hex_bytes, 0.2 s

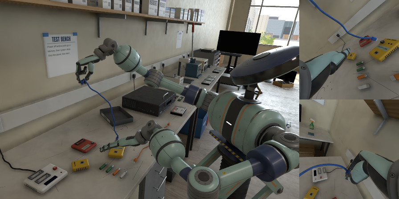R -300 284 944, -12 98 -17, -94 -17 -31, 0, tips 15 39 124, 16 60 125, 7 45 62, -10 43 56. L -84 598 791, -18 98 -6, 97 17 -17, 29, tips 55 -104 74, 26 -141 100, 4 -153 102, -17 -145 97. Camera 1460, 2 35 93, 100 -7 0

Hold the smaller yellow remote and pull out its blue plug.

69D7DF6227916367FFFF78157F9809800800800800800800800800800800800800800800800B2E800800800800800800800800800800800800
